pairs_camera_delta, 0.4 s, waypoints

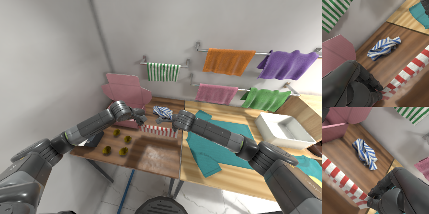R 81 125 649, 0 73 68, 3 -68 73, 0, tips 16 37 126, 23 51 126, 4 51 127, -12 47 122, -28 49 109. L -121 98 680, 0 73 68, -37 63 -68, 0, tips 14 -39 125, 22 -51 126, 4 -50 125, -13 -47 121, -28 -48 110. Base. Head 8 42. Camera 1436, 0 -73 -68

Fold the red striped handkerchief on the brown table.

R: position x=+0 y=-6 z=-3 rotation rx=-0.2 ry=+0.4 rz=+0.3 thumb thumb_x=+1 thumb_y=+16 thumb_z=-5 index index_x=-2 index_y=-9 index_z=-3 middle middle_x=+0 middle_y=-6 middle_z=-3 ring ring_x=+0 ring_y=+1 ring_z=+0 little little_x=+0 little_y=+0 little_z=+0 | L: position x=+0 y=-6 z=-3 rotation rx=+0.2 ry=-0.2 rz=-0.6 thumb thumb_x=+2 thumb_y=-14 thumb_z=-5 index index_x=-2 index_y=+8 index_z=-3 middle middle_x=+1 middle_y=+3 middle_z=-2 ring ring_x=+0 ring_y=+0 ring_z=+0 little little_x=+0 little_y=+0 little_z=+0 | base forward=+1 left=+1 turn_left=+0.0
